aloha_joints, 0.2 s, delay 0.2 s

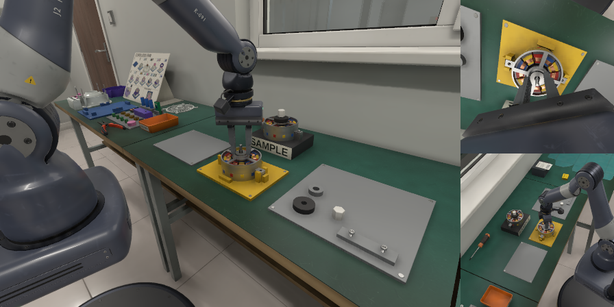R joints -1 35 98 0 47 -48, 472 4 73, 0 0 -100, -76 66 0, 28. Torso joints 428. Base. Camera 174 -464 343, 44 78 -45, 85 -52 -6
[-0.009, 0.615, 1.706, -0.002, 0.816, -0.845, 0.25, 0.428, 0.000, 0.000, 0.000]

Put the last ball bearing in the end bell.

[-0.010, 0.618, 1.703, -0.003, 0.817, -0.844, 0.39, 0.428, 0.000, 0.000, 0.000]
